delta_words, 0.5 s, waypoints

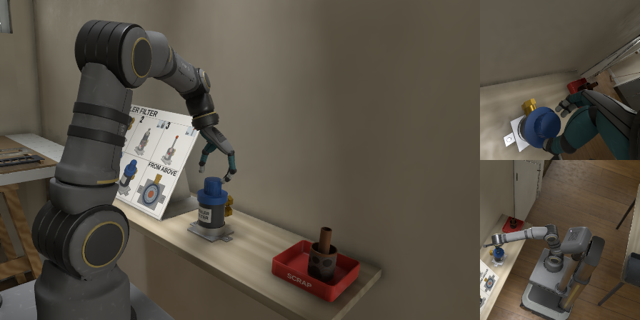R -47 250 834, -23 97 9, 92 25 -31, 47, tips 9 9 104, 20 69 106, 4 70 106. Base. Camera 407, 2 25 97, 100 -7 0

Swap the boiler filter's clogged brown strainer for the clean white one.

R left 22 up 77 near 67 tipnear 1 cw 3 tipleft 1 open 18t503491500i498509500m500509500 B500500500
